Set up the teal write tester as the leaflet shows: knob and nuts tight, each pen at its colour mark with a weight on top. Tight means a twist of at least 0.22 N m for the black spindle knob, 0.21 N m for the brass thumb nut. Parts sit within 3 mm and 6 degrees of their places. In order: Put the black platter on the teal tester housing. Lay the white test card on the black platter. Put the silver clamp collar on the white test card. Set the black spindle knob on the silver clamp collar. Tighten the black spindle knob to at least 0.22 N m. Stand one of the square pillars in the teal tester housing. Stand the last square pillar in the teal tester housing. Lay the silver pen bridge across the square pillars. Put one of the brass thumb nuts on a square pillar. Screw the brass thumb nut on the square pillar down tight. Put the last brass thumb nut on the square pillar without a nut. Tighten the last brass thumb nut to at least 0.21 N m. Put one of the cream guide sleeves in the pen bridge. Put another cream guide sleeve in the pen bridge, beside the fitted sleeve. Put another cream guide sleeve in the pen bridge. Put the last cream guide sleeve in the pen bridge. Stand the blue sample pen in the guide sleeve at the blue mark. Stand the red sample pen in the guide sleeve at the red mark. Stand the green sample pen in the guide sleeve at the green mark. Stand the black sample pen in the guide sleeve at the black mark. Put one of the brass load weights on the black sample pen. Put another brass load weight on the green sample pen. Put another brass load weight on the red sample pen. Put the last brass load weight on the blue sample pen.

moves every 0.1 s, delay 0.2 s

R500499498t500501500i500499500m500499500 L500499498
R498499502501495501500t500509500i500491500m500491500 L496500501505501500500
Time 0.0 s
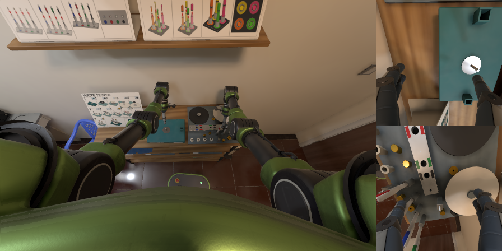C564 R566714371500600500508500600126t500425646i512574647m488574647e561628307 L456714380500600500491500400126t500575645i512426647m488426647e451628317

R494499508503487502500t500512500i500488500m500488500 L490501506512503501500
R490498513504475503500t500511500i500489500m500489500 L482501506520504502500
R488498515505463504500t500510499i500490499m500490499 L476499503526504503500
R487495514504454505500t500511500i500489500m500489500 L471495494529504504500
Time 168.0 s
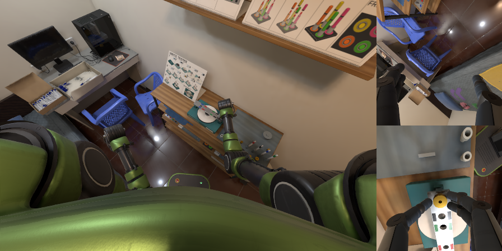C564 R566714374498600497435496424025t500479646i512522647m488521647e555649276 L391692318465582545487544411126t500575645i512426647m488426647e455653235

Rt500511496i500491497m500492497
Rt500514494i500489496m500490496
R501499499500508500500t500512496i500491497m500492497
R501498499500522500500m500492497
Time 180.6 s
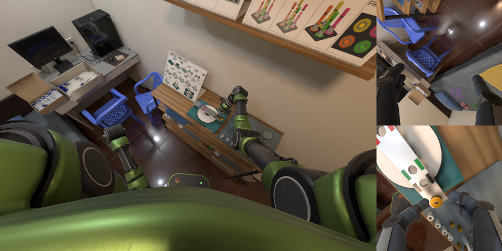C564 R566711377504600503584495554039t500472645i512527647m488527646e565632303 L390692318465582545487544411126t500575645i512426647m488426647e455653235

R500498498499427500500
R500499497499427499500
R500499496499427499500
R500499496500428499500
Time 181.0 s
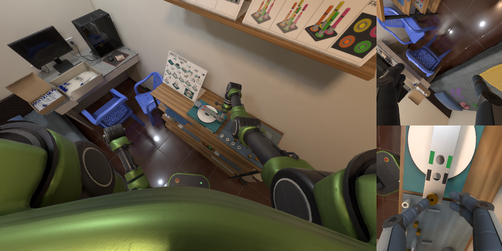C564 R566710377499600505505495600039t500472645i512527647m488527646e561626310 L390692318465582545487544411126t500575645i512426647m488426647e455653234

R501499496500428499500
R501499495500428499500
R501499495500427499500
R501499495501427499500
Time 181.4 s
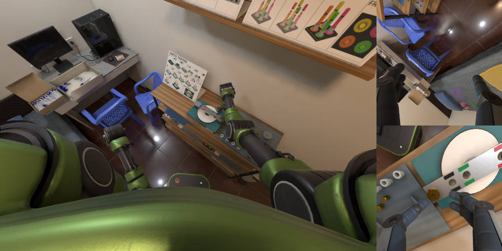C564 R566710376496600503438495578039t500472645i512527647m488527646e556633303 L391692318465582545487544411126t500575645i512426647m488426647e455653234

R501499495501427499500
R501499495501427499500
R500500495501428499500
R500503496501433499500
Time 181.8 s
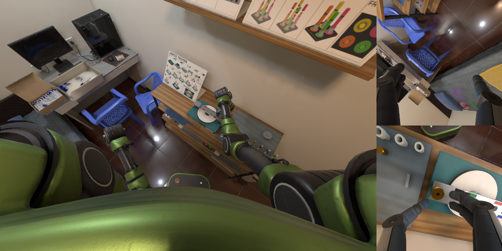C564 R566710375495600499400494495039t500472645i512527647m488527646e554643289 L391692318465582545487544411126t500575645i512426647m488426647e455653235

R500506496502442499500t500504500i500496499m500497500
R501511497502458499500t500505499i500495499
R501513498502474500500t500503500i500496500m500498501
R500510499501487500500t500509500i500490500m500491500
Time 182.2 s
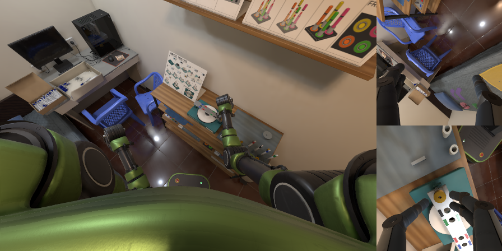C564 R566712374497600496427496432034t500474645i512525646m488525646e555648278 L390692318465582545487544411126t500575645i512426647m488426647e455653235

Rt500511500i500489500m500489500
Rt500511500i500488500m500488500
R500500499500501500500t500502499i500497499m500499499
Rt500509495i500492496m500494497
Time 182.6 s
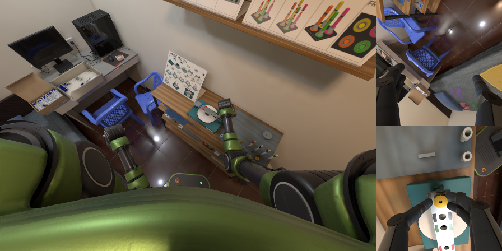C564 R566715374498600497435496424020t500481646i512518648m488518647e555649276 L391692318465582545487544411126t500575645i512426647m488426647e455653235

Rt500517491i500486493m500488494
Rt500520490i500483493m500485494
Rt500521491i500481493m500484494
R500499499501508500500t500521491m500483494
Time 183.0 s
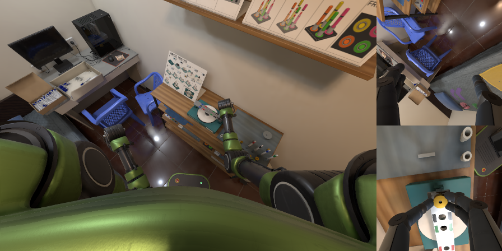C564 R566715374498600497434496425018t500483644i512518646m488517646e555649276 L391692318465582545487544411126t500575645i512426647m488426647e455653235

R501498499501522500500i500480492
R502498499500540500500t500521490m500483493
R502498498500557500500t500522490i500479492
R502498498500569500500m500482493
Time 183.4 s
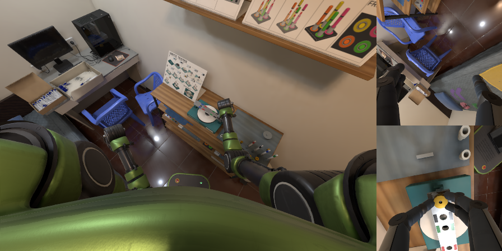C564 R566715374497600497424496435017t500483644i512518646m488517646e555648279 L390692318465582545487544411126t500575645i512426647m488426647e455653235

R501498498500575499500
R501498497500577499500
R501498497499577499500
R500498497499577499500
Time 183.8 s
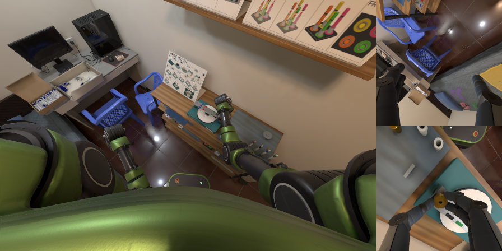C564 R566715373495600501400495506017t500483644i512517646m488517646e554642291 L391692318465582545487544411126t500575645i512426647m488426647e455653235

R500498497499577500500
R499498498499577500500
R499498498499577500500
R499498498499577501500
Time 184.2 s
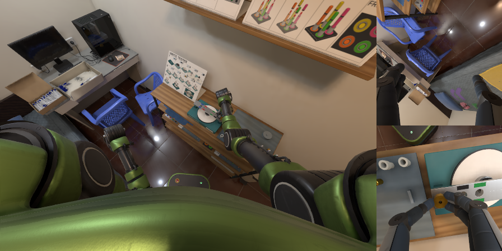C564 R566715373498600505442495581017t500483644i512517646m488517646e557633303 L391692318465582545487544411126t500575645i512426647m488426647e455653235

R499498498499577501500
R499498499499578502500
R498498499500578502500
R498498500500578502500
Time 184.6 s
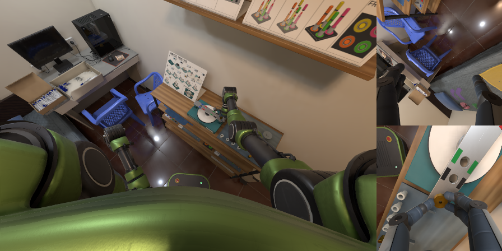C564 R565715373503600504537495593017t500483644i512517646m488517646e562631305 L391692318465582545487544411126t500575645i512426647m488426647e455653234

R498498500501577502500
R499498501501578502500
R499498501501578501500
R500498501501578501500
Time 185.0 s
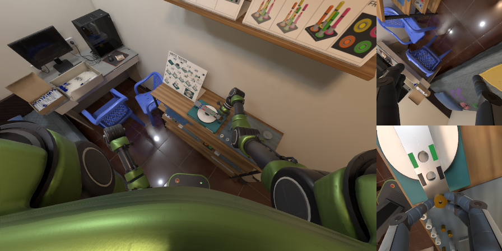C564 R565715373505600501591495540017t500483644i512517646m488517646e564638295 L390692318465582545487544411126t500575645i512426647m488426647e455653234

R500498501502578501500
R501498500502572501500
R501499500503563501500
R502499499503547501500t500512495i500490496m500490496
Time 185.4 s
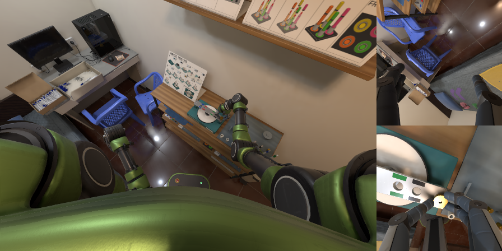C564 R565715373504600496584494446017t500482644i512516646m488517646e563646282 L391692318465582545487544411126t500575645i512426647m488426647e455653234

R500499499502528500500t500499500i500504501m500498499
R500499499501514500500t500498500i500506501m500499499
Rt500497500i500507501m500500499
R500499499t500497500i500506501m500502500
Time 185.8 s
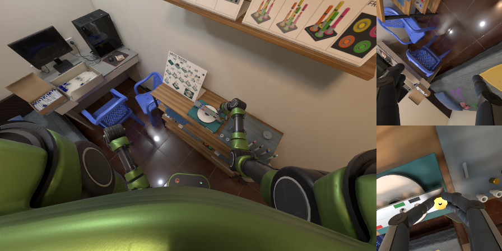C564 R565715374502600496556496417019t500481644i512514646m488519647e560649276 L390692318465582545487544411126t500575645i512426647m488426647e455653235

Rt500493500i500510500m500508500
Rt500492501
Rt500494501
hold
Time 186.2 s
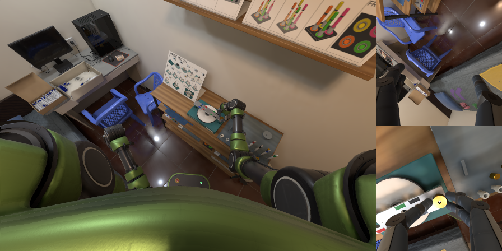C564 R565715374502600496553496416030t500476644i512523647m488523646e561649276 L391692318465582545487544411126t500575645i512426647m488426647e455653235

hold
R500493502501492500500
R500488504501483500500
R500485508500468500500
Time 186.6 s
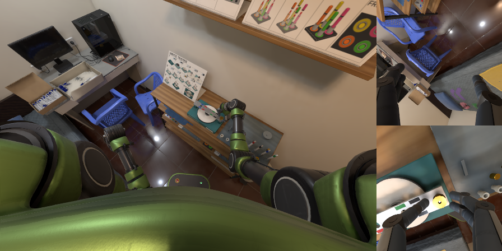C564 R565715374502600496554496416038t500472645i512527646m488527646e561649276 L390692318465582545487544411126t500575645i512426647m488426647e455653235

R500488508500455500500
R501491507500441500500
R500496502500434500500
R499501496500434501500
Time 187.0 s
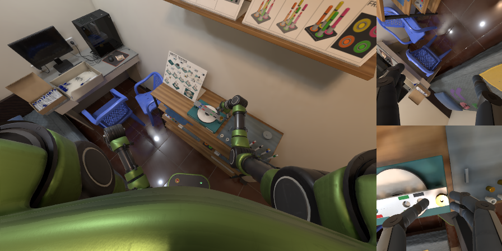C564 R566711377504600498586495450038t500472645i512528646m488527646e563645284 L390692318465582545487544411126t500575645i512426647m488426647e455653235

R498505491499440501500t500503500i500496500m500497500
R499510489499456501500t500506498i500496499m500496499
R499512490499473501500t500503500i500497500m500498500
R499509493500487501500t500509500i500491500m500491500
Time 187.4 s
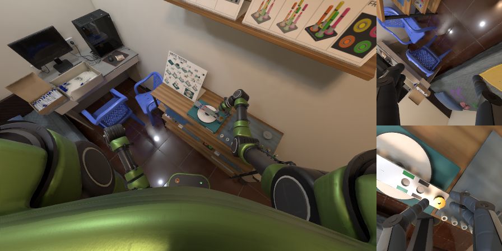C564 R565712375505600501599495511036t500473645i512526646m488526646e565639293 L390692318465582545487544411126t500575645i512426647m488426647e455653234

R499505496500496500500t500510501i500489501m500490501
Rt500511500i500489500m500489500
Rt500502499i500499499m500499499
Rt500511494i500493496m500493496
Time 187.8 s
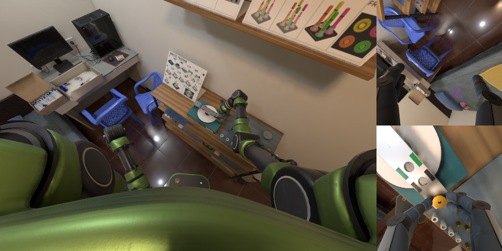C564 R565715373504600501596496528021t500481646i512518647m488518647e565638295 L390692318465582545487544411126t500575645i512426647m488426647e455653235

Rt500520489i500486493m500486493
Rt500524487i500482492m500482492
Rt500522489
Rt500522490i500482493m500481493
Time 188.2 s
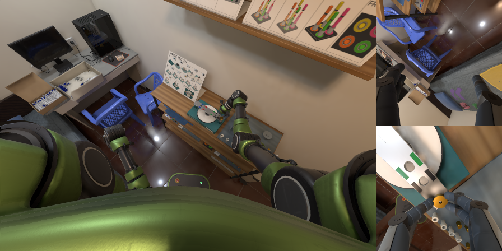C564 R565715373504600501596496527018t500483644i512517646m488518646e565638295 L391692318465582545487544411126t500575645i512426647m488426647e455653235

hold
R501499498500507500500
R501499498500519500500
R501499497500531500500
R501499497500537500500
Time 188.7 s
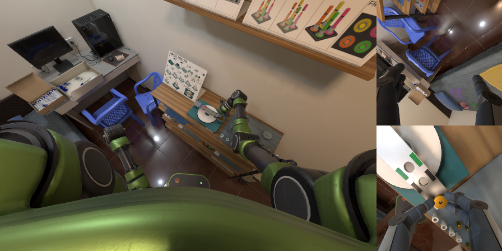C564 R565715373504600501598496520017t500483644i512516646m488518646e565639293 L391692318465582545487544411126t500575645i512426647m488426647e455653234

R501499496500540501500
R501499497501541501500i500487494m500480492
R500499497501534501500
R500499497500522500500
